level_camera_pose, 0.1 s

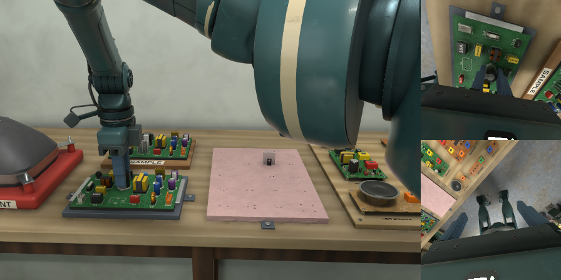R 474 0 446, 0 100 0, 83 0 -55, 110. L -184 344 667, 0 100 0, 5 0 100, 24. Base. Camera 372, 0 36 93, 100 0 0
R618500361500600500583500445110 L454586417500600500505500600024 B500500500

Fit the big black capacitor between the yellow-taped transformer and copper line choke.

R618500362 L454586417500600500505500600034
